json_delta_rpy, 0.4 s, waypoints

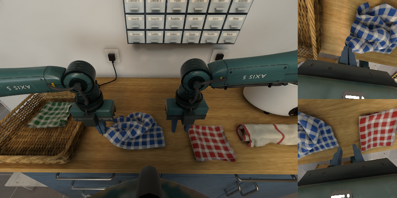R 367 -106 995, 0 0 -100, 2 -100 0, 33. L 363 159 992, 0 0 -100, 1 -100 0, 2. Base. Head 0 42. Camera 113 1 1358, 74 0 -67, 0 -100 0

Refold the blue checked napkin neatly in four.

{"right": {"position": {"x": -12.4, "y": 63.1, "z": -46.3}, "rotation": {"roll": 0.1, "pitch": -0.4, "yaw": 2.5}}, "left": {"position": {"x": -0.1, "y": -0.2, "z": 0.2}, "rotation": {"roll": 0.0, "pitch": 0.0, "yaw": -0.1}, "grip": 0.00}, "base": {"forward": 0.0, "left": 0.1, "turn_left": 0.0}}
